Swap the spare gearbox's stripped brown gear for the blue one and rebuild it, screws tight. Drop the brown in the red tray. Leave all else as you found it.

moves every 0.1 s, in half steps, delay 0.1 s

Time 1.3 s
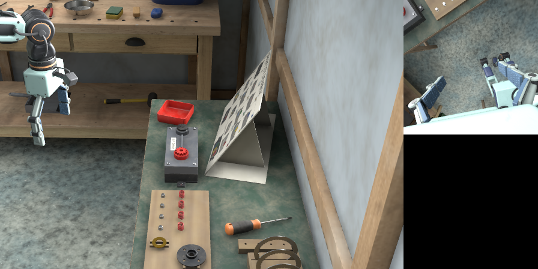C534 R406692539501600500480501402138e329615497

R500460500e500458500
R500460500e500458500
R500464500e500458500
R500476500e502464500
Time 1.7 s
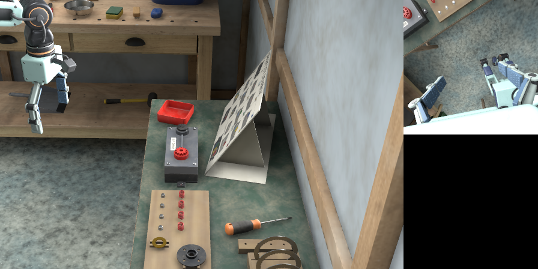C534 R406683539501600500480501402138e329606497

R500490500e502480500
hold
hold
hold
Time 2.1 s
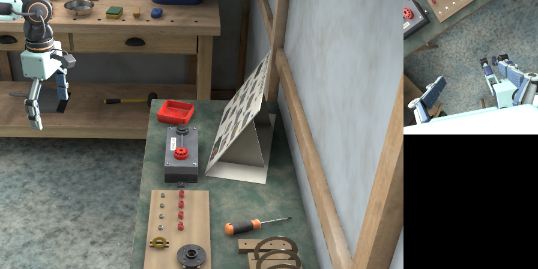C534 R406681539501600500480500402138e329601497

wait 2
B501502500
B504506500
B507512500
B510516500
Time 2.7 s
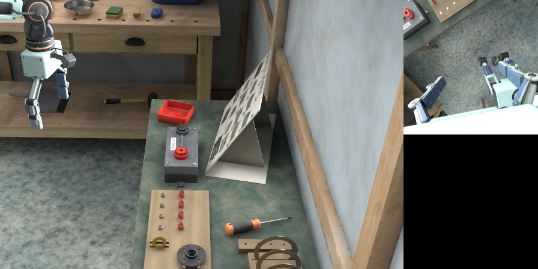C534 R407681540501600501480501402138e330601497

B512520500
B514524500
B516527500
B518530500
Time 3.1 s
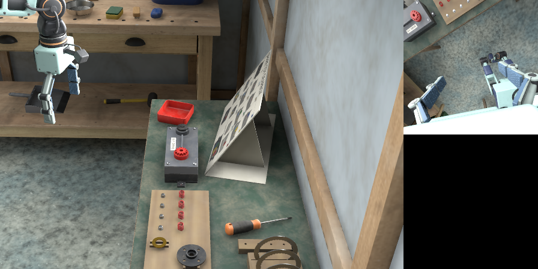C534 R414681547501600501480501402138e337601505

B519533500
B520535500
B522537499
B522537499
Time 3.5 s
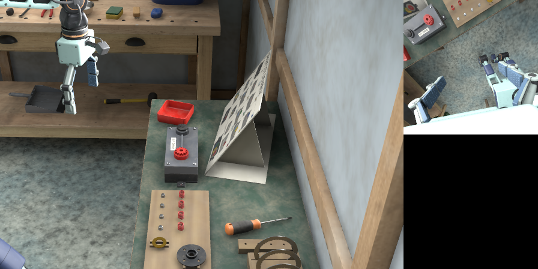C534 R425681560501600501480501402138e348601517

B522537500
B522537500
B522536500
B520534500
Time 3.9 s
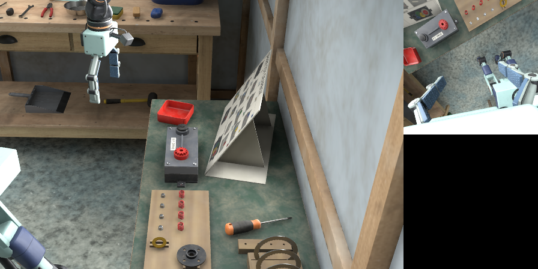C534 R438681574501600500480501402138e361601531

B519533500
B518530500
B516527500
B514524500
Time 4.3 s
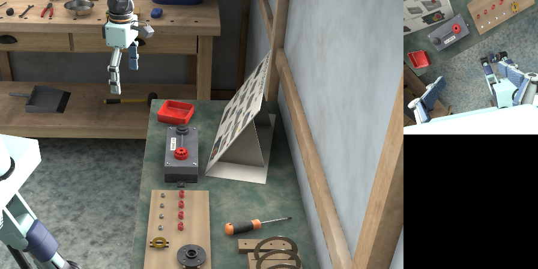C534 R449681586501600500480500402138e372601543

B512520500
B509516500
B507511500
B504506500
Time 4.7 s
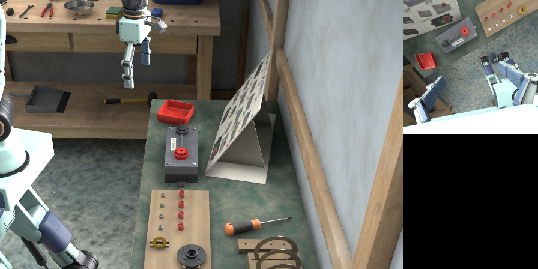C534 R456681594501600500480500402138e379601551

hold
hold
hold
hold
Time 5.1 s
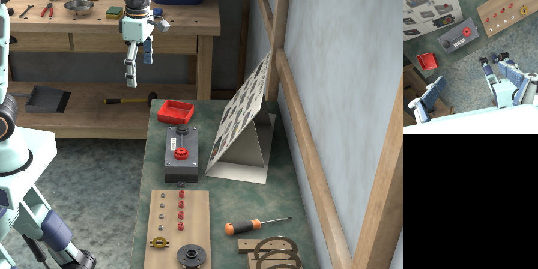C534 R457681595501600500480500402138e380601552

R506508498500492500460
R512518495500482500460
R522536493500464500460
R530552491500448500460
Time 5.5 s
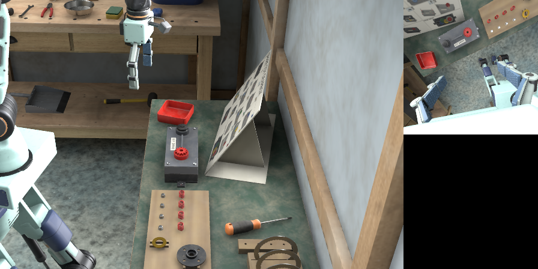C534 R459683594501600500486500401130e381601552

R535562488500438500460
R537566488500434500460
R539566488500432500470
R539568486500432500500
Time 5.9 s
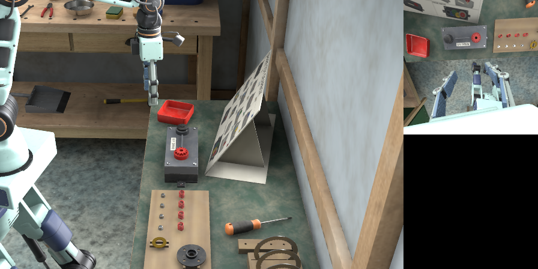C534 R466695592500600500530500405074e390603553

R541570486500432500500
R541568486502430498500
R539566488502430498500
R539568486500430498500
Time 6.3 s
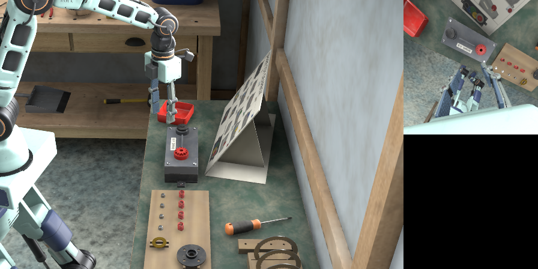C534 R475710590500600500573501432059e402607553

R539566488500434500500
R537562488500436500500
R532554490502444498500
R528544491502456498500
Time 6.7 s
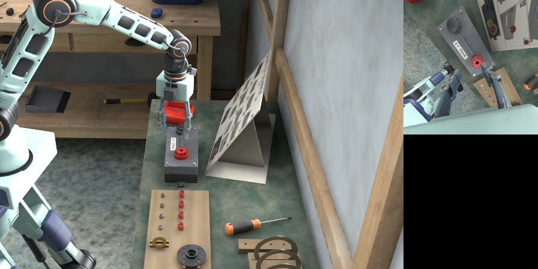C534 R484725587499600500597501476059e415614551

R518528493500470498500
R510516498500482498500
R504508500
R502502500500498500500
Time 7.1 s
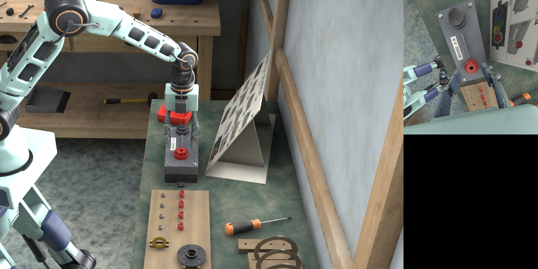C534 R488732586500600500600500501059e421618549

hold
hold
hold
R500508500
R500518498
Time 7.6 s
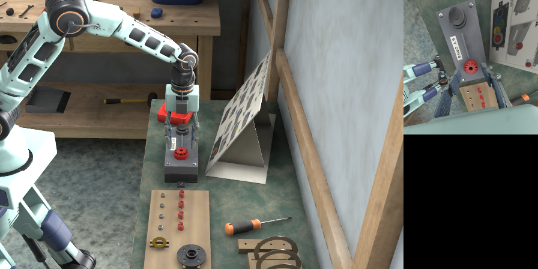C534 R488732586500600500600500502059e421618549

R500528498
R500532500
R500528500
R500518500
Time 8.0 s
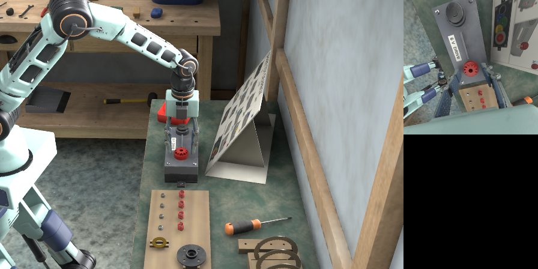C534 R488738586500600500600500502059e423620550

hold
R500502500
R500500500500500500460
R500500500500500500460
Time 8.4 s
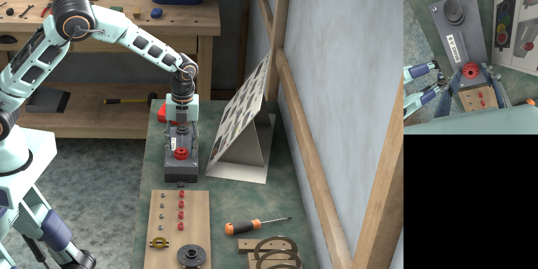C534 R488740586500600500600500502059e424621550

R500500500500500500460
R500500500500500500460
R500500500500500500490
R500500500500500500490
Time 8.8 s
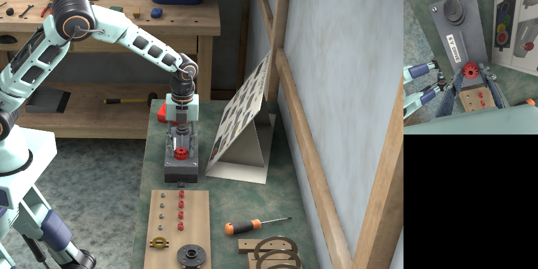C534 R488740586500600500600500502045e424621550

R500500500500500500490
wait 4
R500498500
R500494500
R500488500
R500484500
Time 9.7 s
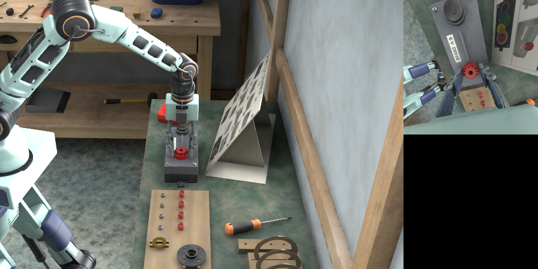C534 R488740586500600500600500502045e424621550

R500482500
R500480500
R500480500
R500478500
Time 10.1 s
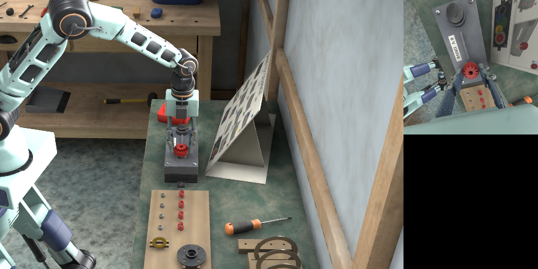C534 R488736586500600500600500502045e423620550

R496472496
R490468491
R473480473
R454500456
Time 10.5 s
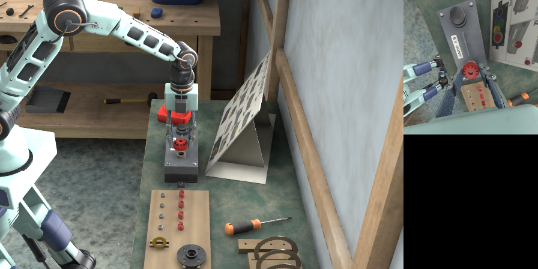C534 R487730585500600500600500502045e419617549

R441514441
R433520433
R441530441
R458542458
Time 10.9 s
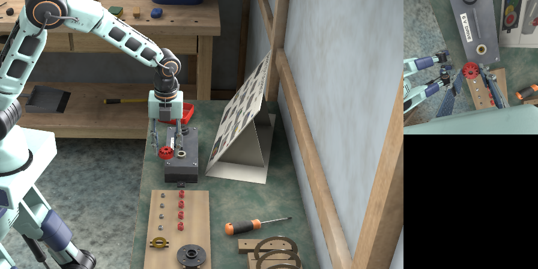C534 R475732573500600500600500502045e409611544

R477564477
R492580492
R498580498
R500566500
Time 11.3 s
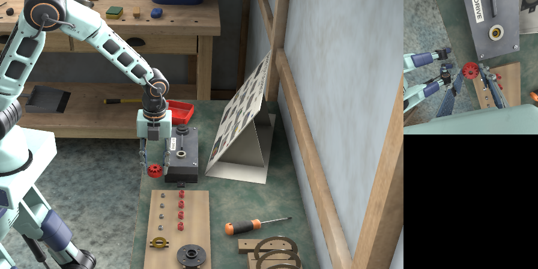C534 R470745566499600500600501502045e413613542

R500544500
R500526500500500498514
R500510500
hold
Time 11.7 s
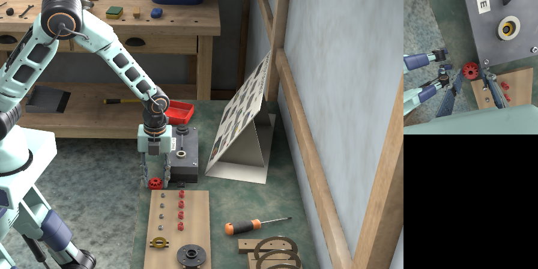C534 R470756566500600500600500502046e420617543

R500500500
hold
hold
R500486500
R500470500
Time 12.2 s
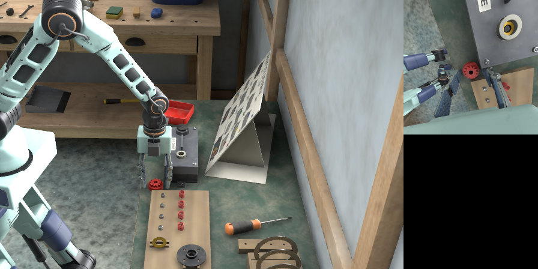C534 R470756566500600500600500502059e420617543

R502448498500502500500
R506436496500504500497
R519444487500510500500
R537462474500520500500
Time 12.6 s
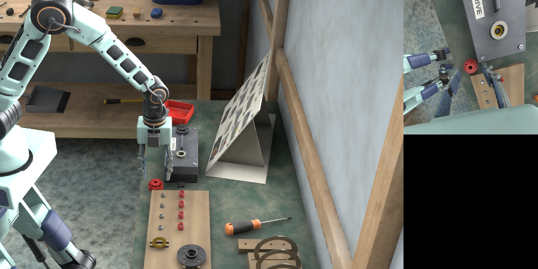C534 R470746566500600500600500501058e413613542

R562484457500536502500
R581496444500546502500
R591502437500552500500
R595502431500554498500
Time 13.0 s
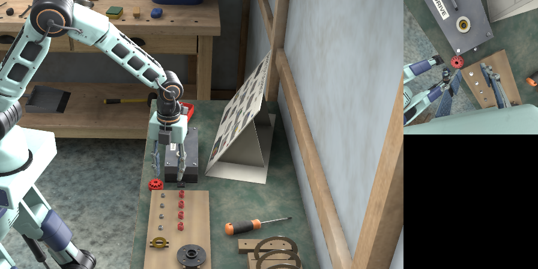C534 R483741558499600500597501477056e417616540

R595500431500554498500
R597500431498556498500
R595502433498554498500
R595502433498554498500
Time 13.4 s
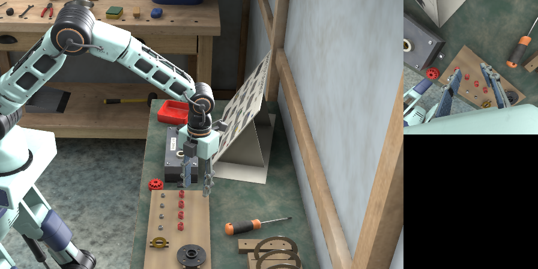C534 R504741543500600500579501439056e429626537

R593500433500552498500
R589500439500550498500
R576500448498542498500
R560502459498534498500
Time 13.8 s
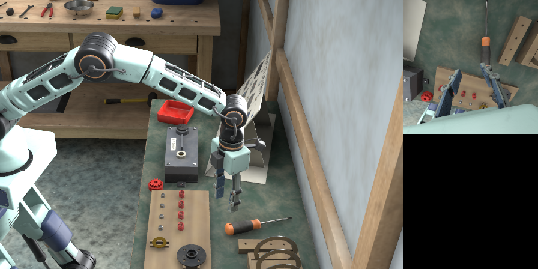C534 R524741529499600501550501413056e441642534

R541502474500522498500
R525500483500512498500
R514500491498506498500
hold
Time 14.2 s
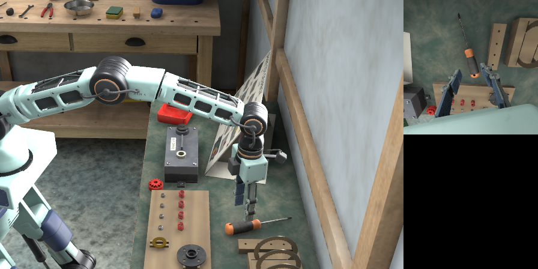C534 R533741523499600501533501406056e448654532

hold
hold
hold
R500516498
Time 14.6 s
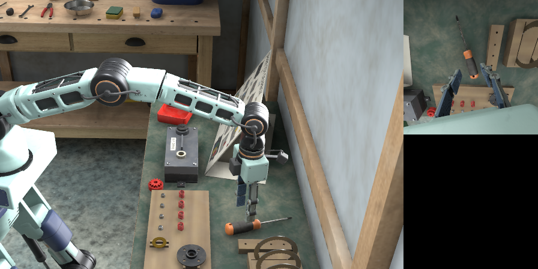C534 R534741522500600500532500405056e448655533

R502534498500498500500
R502554498
R502562498500498498500
R500552498
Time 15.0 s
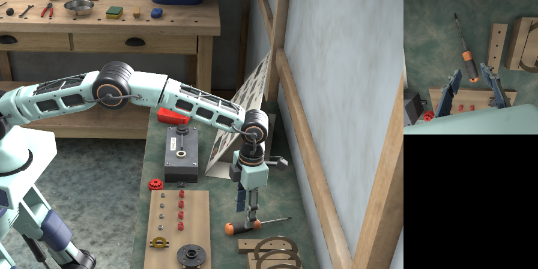C534 R534748522500600500533500405056e449658532

R500534500
R500516500500500500500
hold
hold
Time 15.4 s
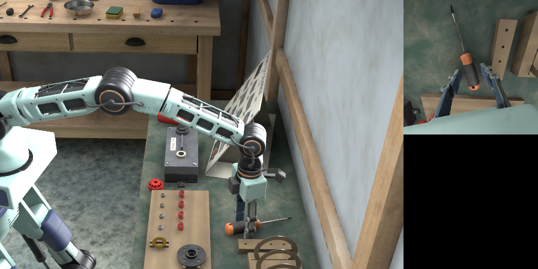C534 R534756522500600500533500406056e450661532

R500500500500500500467
hold
hold
hold
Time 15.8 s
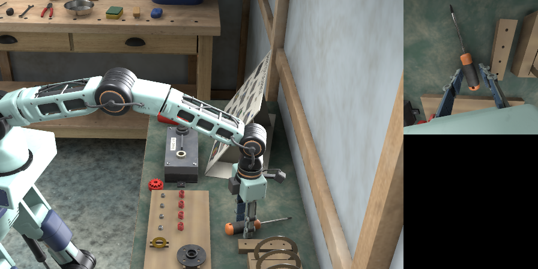C534 R534756522500600500533500406042e450661532

hold
hold
hold
hold
R500484500
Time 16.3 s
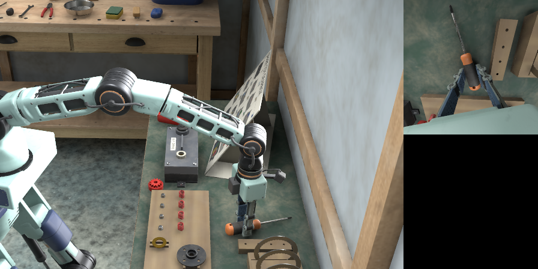C534 R534756522500600500533500406032e451661532

R500462500
R498428502
R492404506
R473404517
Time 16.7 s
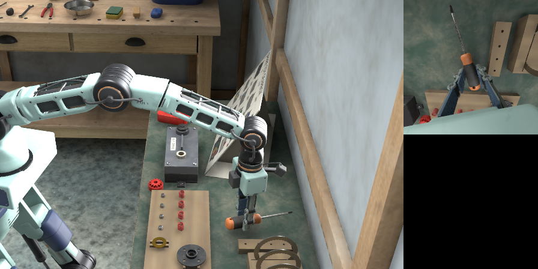C534 R534748522500600500533500406032e449657532

R449420531
R424446548500502500500
R405472559500504502500
R393488565500504502500
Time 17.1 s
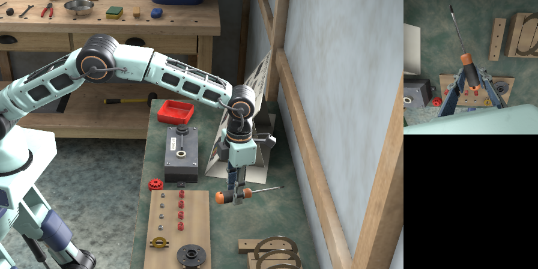C534 R524731528501600500533499405032e439637535

R393496567
R393500571502504502500
R398500575
R404498585500504504500
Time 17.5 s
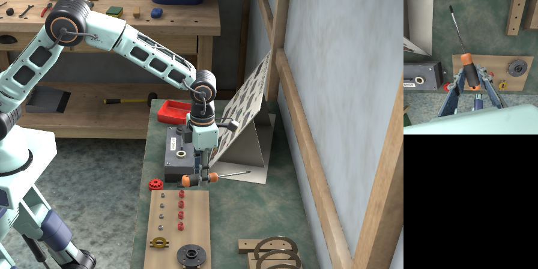C534 R501730542502600500530499405032e422619542

R412498592
R425500602500502502500
R435500607500504502500
R446500613
